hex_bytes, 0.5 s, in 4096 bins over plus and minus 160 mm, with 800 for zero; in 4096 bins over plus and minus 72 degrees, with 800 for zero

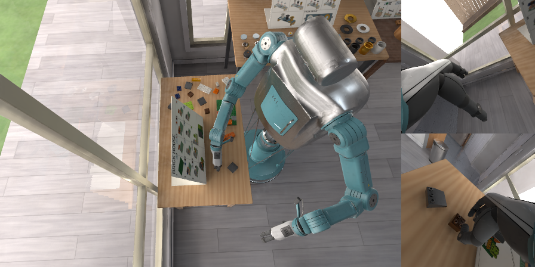R 72 1300 328, 0 100 1, -5 1 -100, 13, tips 18 27 106, 17 67 107, 7 44 74. L 293 1050 -31, 0 100 0, 89 0 45, 96, tips 15 12 123, 21 -106 124, 4 -106 125. Base. Camera 1332, -2 93 37, 100 2 0

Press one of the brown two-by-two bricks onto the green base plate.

8667E7840800800800DBD800800800800800800800800800800800800800800800000800800800800800800800800800800800800
